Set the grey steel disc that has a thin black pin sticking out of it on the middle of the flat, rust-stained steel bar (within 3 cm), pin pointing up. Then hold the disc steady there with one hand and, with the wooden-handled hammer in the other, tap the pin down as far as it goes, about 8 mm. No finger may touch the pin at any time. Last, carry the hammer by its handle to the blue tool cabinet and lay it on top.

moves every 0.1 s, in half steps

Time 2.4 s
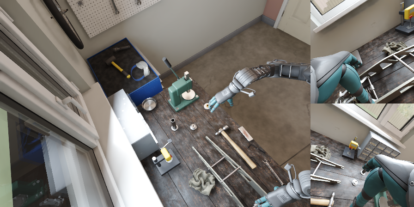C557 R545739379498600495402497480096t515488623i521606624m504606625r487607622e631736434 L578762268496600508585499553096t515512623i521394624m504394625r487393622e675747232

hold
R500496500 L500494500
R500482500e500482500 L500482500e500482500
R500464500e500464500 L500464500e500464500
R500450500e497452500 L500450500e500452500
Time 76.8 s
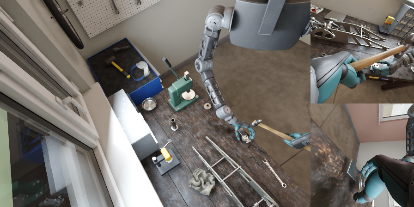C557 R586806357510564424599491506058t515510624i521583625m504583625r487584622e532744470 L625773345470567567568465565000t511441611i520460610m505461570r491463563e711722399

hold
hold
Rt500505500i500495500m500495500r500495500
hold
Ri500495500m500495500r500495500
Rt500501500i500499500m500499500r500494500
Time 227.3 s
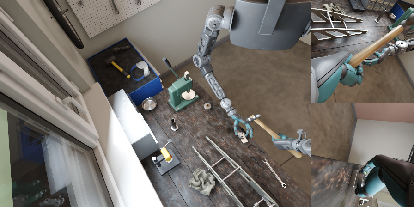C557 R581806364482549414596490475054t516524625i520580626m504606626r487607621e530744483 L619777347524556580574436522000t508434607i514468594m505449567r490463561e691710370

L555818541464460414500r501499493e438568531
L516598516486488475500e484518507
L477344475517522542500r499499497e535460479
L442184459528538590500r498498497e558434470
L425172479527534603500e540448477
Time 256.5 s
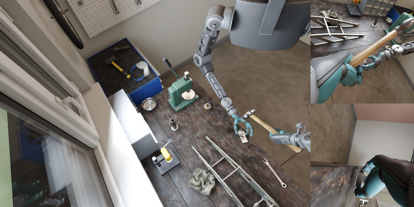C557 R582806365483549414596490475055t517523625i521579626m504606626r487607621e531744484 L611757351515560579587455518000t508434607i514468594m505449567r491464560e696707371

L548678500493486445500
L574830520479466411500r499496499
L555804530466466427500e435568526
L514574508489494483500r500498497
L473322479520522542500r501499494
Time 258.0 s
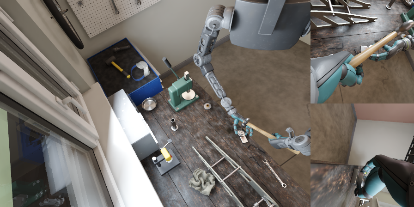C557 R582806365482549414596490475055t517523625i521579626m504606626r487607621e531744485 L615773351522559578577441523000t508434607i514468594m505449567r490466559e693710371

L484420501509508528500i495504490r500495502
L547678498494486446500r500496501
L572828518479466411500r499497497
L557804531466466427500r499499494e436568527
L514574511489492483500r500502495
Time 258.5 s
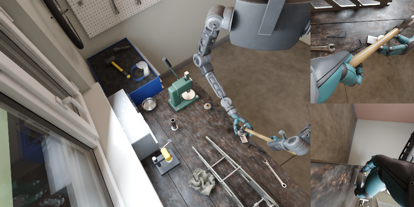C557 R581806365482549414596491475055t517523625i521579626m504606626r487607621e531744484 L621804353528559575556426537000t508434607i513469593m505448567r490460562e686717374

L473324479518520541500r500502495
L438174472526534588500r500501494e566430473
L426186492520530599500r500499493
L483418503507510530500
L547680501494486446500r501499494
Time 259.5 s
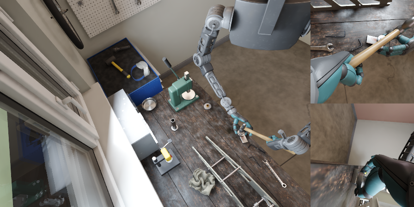C557 R581806365482549414596490475055t517523625i521579626m504606626r487607621e531744484 L619791352526558577565430530000t508434607i514468594m505449567r490462562e690714373

L426186492521530598500r499498496
L483418503507510527500r499499494
L547680501493486445500
L571828517477466412500r501501496e441562517
L557804528466466427500r502501495
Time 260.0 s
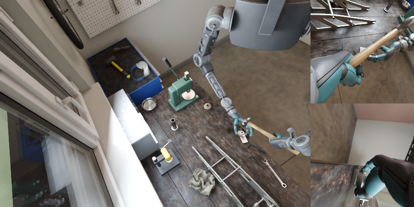C557 R582806365482549414596490475055t517523625i521579626m504606626r487607621e531744484 L619789352526558577566431529000t508434607i513469593m505449567r489463561e690713372

L516572507489492483500r502499494
L473324482521520541500r502499493
L438174472526534588500e568430474
L426186492520530599500r499498495e555444484
L483418503507510530500
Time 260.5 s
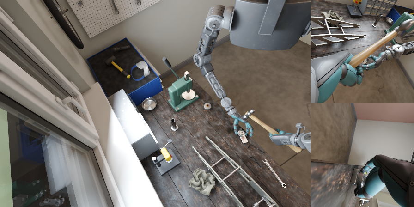C557 R582806365482549414596490475055t517523625i521579626m504606626r487607621e531744484 L611757351515560579587455518000t508434607i514468594m505449567r492465560e696707370

L547680501494486446500
L572828518477466410500r498497499
L555804530466466427500r498496500e436568527
L514574508490492484500r498496501
L476346479520518534500r499497499
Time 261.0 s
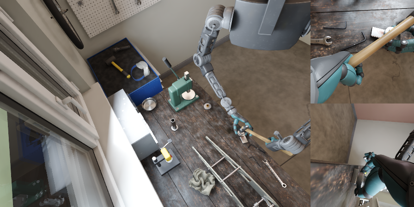C557 R581806365482549414596491475055t517523625i521579626m504606626r487607621e531744484 L621804354528559576556426537000t507434607i513469593m505448567r489462562e686717374

L450318468518522538500r500498496
L431422485509510520500i495504490r502499494
L405508499503498503500
L393522495499494499500r501501496
L421512492r501501495
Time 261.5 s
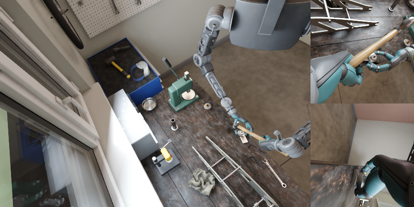C557 R581806365482549414596490475055t517523625i521579626m504606626r487607621e531744484 L602784350525557578568432527000t508434607i514469593m505449567r490462561e676714369

Lr500500494
Lr500499493
hold
L511496500500500506500
L578480504501504507500e576484503
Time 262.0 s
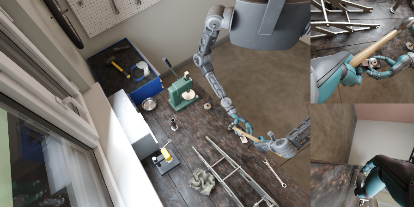C557 R581806365482549414596490475055t517523625i521579626m504606626r487607621e531744484 L599785349525558578568432528000t508434607i514469593m505449567r490464560e673715368

L633444508507510516500
L579332508513516555500
L484262507516518583500
L482426499506506528500
L547680498493486445500e465526501
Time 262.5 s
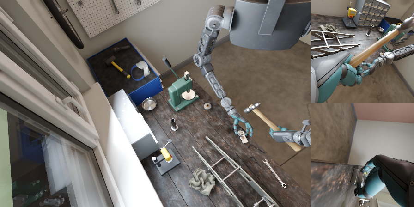C557 R581806364482548414596490475055t517523625i521579626m504606626r487607621e531744485 L611756350515560578588456517000t507434607i513469593m505448567r490464560e696707371

L574830520477466410500r500498498e442560516
L557804528466466427500r499497499e436566527
L513574510489494486500
L473322482520522542500
L438174472527534586500r500498496
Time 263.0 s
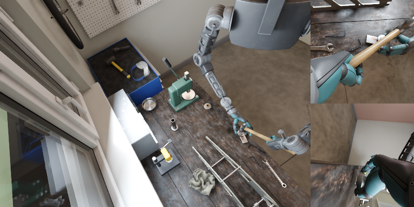C557 R581806365482549414596491475055t517523625i521579626m504606626r487607621e531744485 L619791353527558577565430530000t508434607i514468594m505449567r490463561e690713372

L425186490521528598500r501499494e555446484
L483418503507508530500
L547678501494486446500
L572828518479466411500r500499496
L555804530466466427500r499498496e434568527
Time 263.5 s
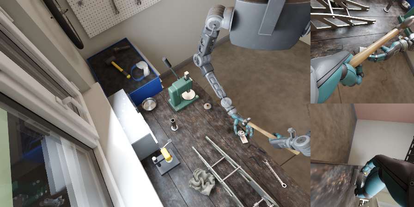C557 R582806365482549414596490475055t517523625i521579626m504606626r487607621e531744484 L619789352526558577566431529000t507434607i513469593m505449567r490463560e690714372

L514572508489494483500r499498496e486512506
L472324480520522542500r499499495e537454477
L436176473526534588500r500499494e569430473
L426186492520528599500
L483416503507508530500
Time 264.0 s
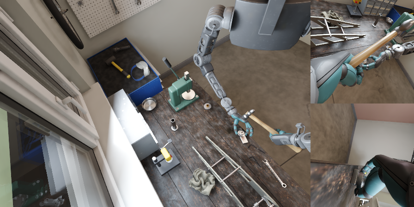C557 R582806365482549414596490475055t517523625i521579626m504606626r487607621e531744484 L611757351515560579587455518000t508434607i514468594m505449567r490464560e696707370

L547678501494486446500r500498498
L571830517477466410500r501497498e436564516
L555806530467466425500
L514572508489494483500r501497498
L473322482520522542500r501498496
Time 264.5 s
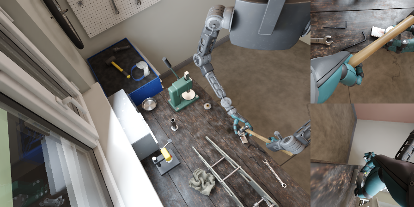C557 R581806365482549414596491475055t517523625i521579626m504606626r487607621e531744484 L621805355528559576556426537000t507434607i513469593m505448567r491462562e686717374

L436174470526534588500r500499494e568428472
L425186490521528598500e554442483
L482418501509508528500r498499496
L547678501494486446500r497499495
L572830518479466411500r497499494
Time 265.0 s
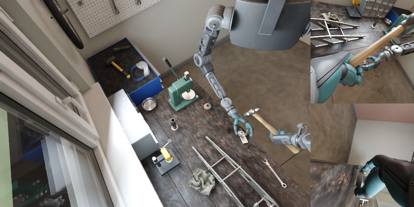C557 R582806365482548414596490475055t517523625i521579626m504606626r487607621e532744484 L615771350521558579579443522000t507434607i513469593m505448567r490463561e693709371

L555804530466466427500e435570528
L514572511489494483500r499499494e489512503
L473322482518522541500r502499494
L438174472526534588500
L425186490520528599500r502495501
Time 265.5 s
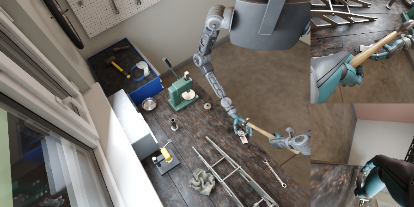C557 R582806365482549414596490475055t517523625i521579626m504606626r487607621e531744484 L615773351522559578577441523000t508434607i514468594m505449567r489465559e693710371

L482418501509508528500i495504490r502495502e513484496
L547678501496486445500r502495502e462524499
L571828517479466411500r501496499e438562517
L555806530466466427500r500498496e435572528
L514574511489494483500r498500494
